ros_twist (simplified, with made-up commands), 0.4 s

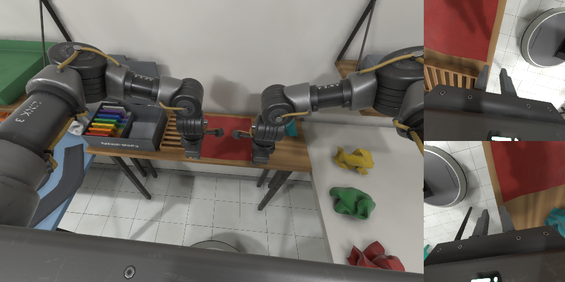R 482 -118 79, 11 0 -99, 99 0 11, 25. L 481 101 80, 11 0 -99, -99 0 -11, 25. Base. Head 6 55. Camera 116 7 680, 58 6 -81, 10 -99 0

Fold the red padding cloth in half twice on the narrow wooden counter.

right_twist: {linear: {x: 0.009, y: 0.000, z: -0.002}, angular: {x: 0.00, y: 0.01, z: 0.00}}
right_gripper: {position: 0.025}
left_twist: {linear: {x: 0.010, y: 0.000, z: -0.002}, angular: {x: 0.00, y: 0.01, z: 0.00}}
left_gripper: {position: 0.026}
cmd_vel: {linear: {x: 0.099, y: 0.000}, angular: {z: 0.000}}
head: {pan: 0.00, tilt: 0.00}
